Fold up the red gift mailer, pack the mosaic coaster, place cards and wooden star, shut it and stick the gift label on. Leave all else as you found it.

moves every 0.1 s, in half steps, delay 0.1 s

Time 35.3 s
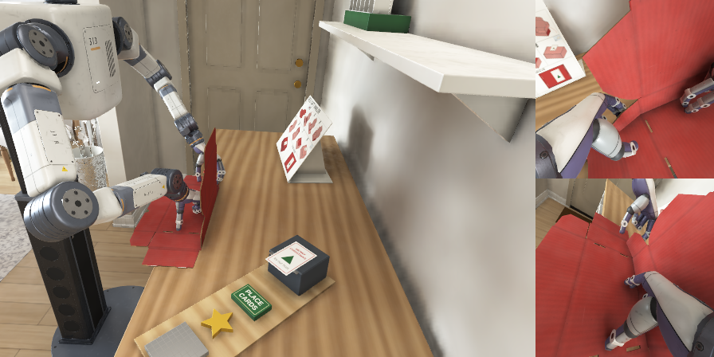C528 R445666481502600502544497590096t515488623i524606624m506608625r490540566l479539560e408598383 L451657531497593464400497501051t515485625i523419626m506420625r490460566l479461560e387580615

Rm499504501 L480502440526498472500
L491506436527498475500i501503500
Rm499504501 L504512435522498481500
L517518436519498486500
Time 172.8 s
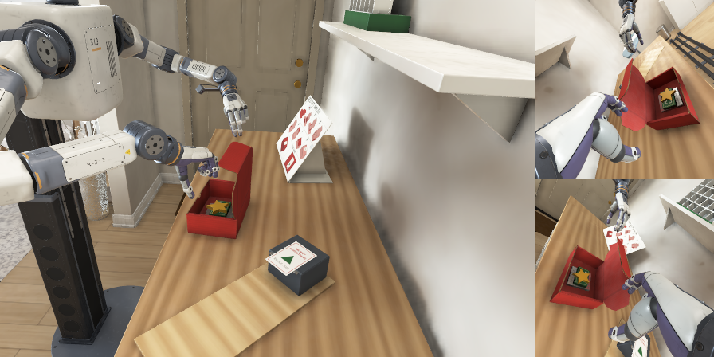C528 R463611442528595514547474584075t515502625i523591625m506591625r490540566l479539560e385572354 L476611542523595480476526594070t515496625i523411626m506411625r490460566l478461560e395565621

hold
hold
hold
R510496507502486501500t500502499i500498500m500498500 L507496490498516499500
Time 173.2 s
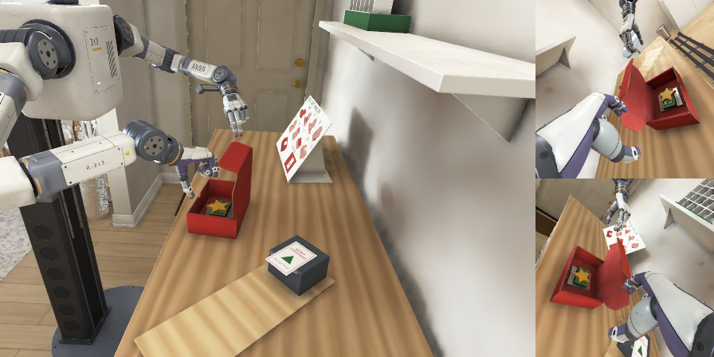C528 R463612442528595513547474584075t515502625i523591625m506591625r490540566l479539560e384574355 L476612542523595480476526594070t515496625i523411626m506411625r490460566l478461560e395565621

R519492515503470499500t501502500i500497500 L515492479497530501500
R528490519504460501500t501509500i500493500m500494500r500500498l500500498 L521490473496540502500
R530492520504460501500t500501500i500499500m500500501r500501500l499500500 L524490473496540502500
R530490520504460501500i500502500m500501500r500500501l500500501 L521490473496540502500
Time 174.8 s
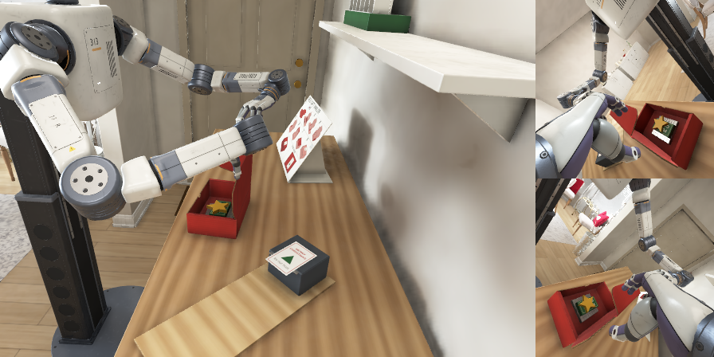C528 R481604459498592539454464581070t515505624i523589625m506589625r490540566l478539560e426584382 L489604521488592462564536567070t515496625i523411626m506411625r490460566l478461560e439576585

R509550508502486501500 L505550489500516500500e517500468
R499560502500488500500 L498558499500512500500
R496552499500488500500 L498550503500512500500
R496542495496492502500 L499542504504508501500
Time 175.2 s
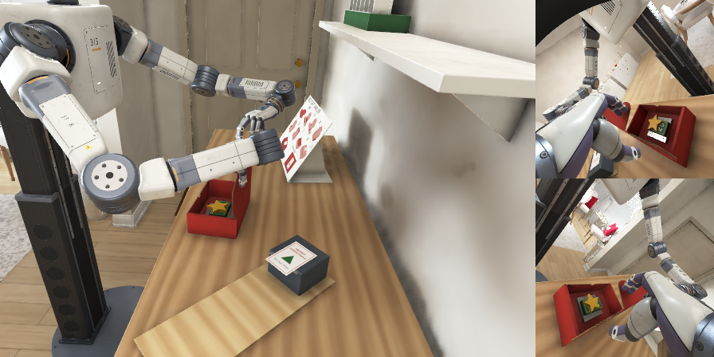C528 R482613460493591540445463575070t515505624i523590625m506589625r490540566l478539560e431585389 L490613519483592463572537559070t515496625i523410626m506411625r490460566l478461560e444576577

R496538495492500504500 L498536506508500503500
R491524499493516503500 L491522503506484502500
R483512503497532501500 L484512501503468499500
R478504507498542499500 L478504500501458498500
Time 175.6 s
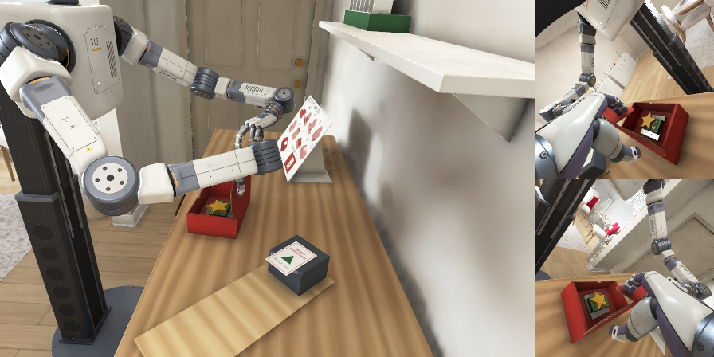C528 R481619460492592537449464578071t515505624i523589625m506591625r490540566l478539560e430587389 L489619520483592466569536563070t515496625i523410626m506410625r490460566l478461560e443577576

R479500510498542499500m500498501e442510453 L475502497501458498500
R479500512500542500500m500498501 L476502493500458500500
R479502517502542501500 L476502489499458502500i500499500
R480504525502542501500t502502500 L474504482496460502500t501493500i500502500m500503500r500500499l500500499
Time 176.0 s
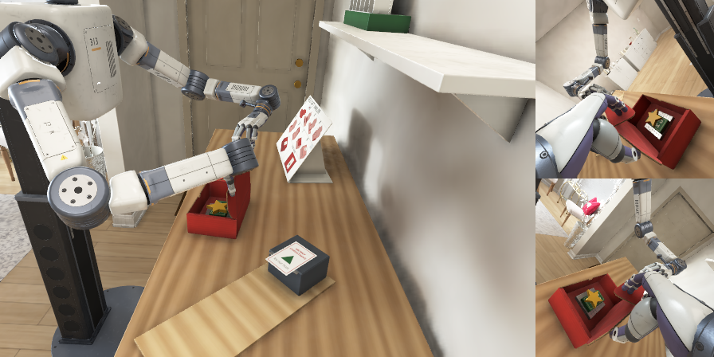C528 R477619462503593537472465589073t513502624i523589625m507590626r490540566l478539560e420590381 L485619519494593463549535580072t514497624i523410626m507410625r490460566l478461560e432582588

R479504534504538501500t503503501m499498500 L471504475496462502500t501490500i500503500m500504500r500500497l501500497e446514540
R483502542507528500500t504505501 L472502466494474501500t502489500i500504500m499504500e460512526
R485504543507516500500t504507501m499498500 L474504463493484500500t503488500i500504500m499505500r500500497l501500497
R477512540506502492500t504506501i500498500 L467512467493498493500t503486500i500504500m499505500r500500497l500500498
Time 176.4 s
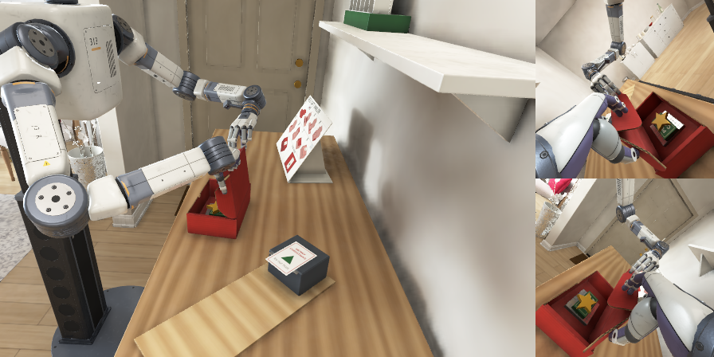C528 R474619468511592538492463592076t513498624i523589625m507589625r490540566l478539560e411592377 L480619514502592461531537588067t513496624i523414626m507414625r490460563l479461557e422585595

R463522533500492483500t501511501i500496500m500497499r500500499l501500499 L457522478494508484500t502489500i500502500m499502500l500500498
R450532524498488474500t500516501i500493500m500495499r500500497l501500497 L446532490495512475500t501494500i500499500r500500497l500499498
R444538515497488469500t499506500i500502500m500502500r500500501l501500500 L444540500496512471500t501497501m500498501r500499498
R446544509498488467500t500504500r500500501l500500501 L443546505494512469500t501498501i500498500
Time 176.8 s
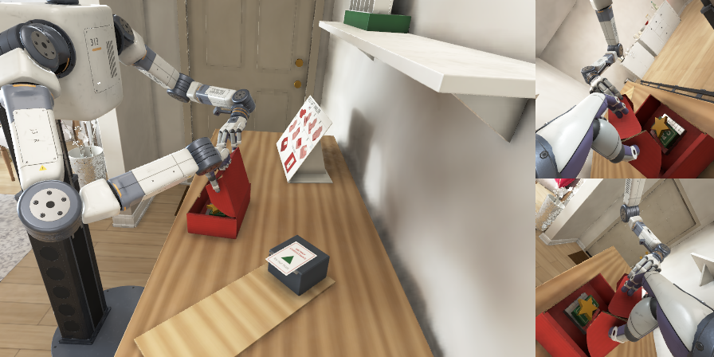C528 R467624473521590538484464592066t515504624i523584625m506585625r490540564l479539558e407595377 L472623511511590457538536585061t514493624i523416626m506417625r490460560l479460554e416588598

R449548507497486466500m500505501 L449550507493514468500t501498500i500498500m500498500r499499501
R461542504496488473500m500502500 L462546506495512472500t501498500r499500502l500500502
R479524502497492486500 L481528504m500499500r500500503
Rt501503501 Lt500501500i500498500m500498500r500501505l500501505
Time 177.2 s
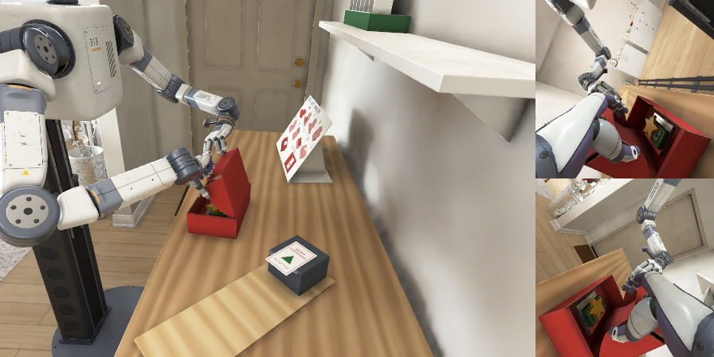C528 R458631474535585539471471591070t515505624i523589625m506590625r490540566l479539559e397597374 L463631512525585453551530581064t515493625i523414626m506414625r490459561l478460555e405590602

Rt501500500 Lt500503500i500497500m500497500r500501505
Rt500499500 Lr500501503
R500500500t500498500 Lt500502500r500500501
hold
